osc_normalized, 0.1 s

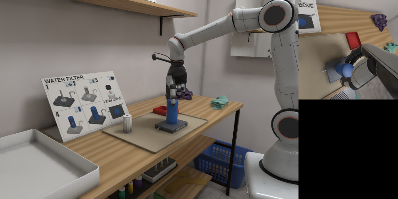R 540 -218 954, -16 35 -92, 31 -87 -39, 56, tips 22 27 176, 34 103 178, 8 104 178, -14 59 80, -31 59 72. Base. Camera 283 806 1240, 34 -91 -25, -94 -35 2

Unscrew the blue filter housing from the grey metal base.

[0.003, 0.004, 0.004, 0.005, 0.001, 0.269, 0.40, 0.000, 0.000, 0.000, 0.000, 0.000, 0.000, 0.000, 0.000, 0.000, 0.000, 0.004, -0.006, 0.000, 0.000, 0.000, 0.000, 0.000, 0.000]
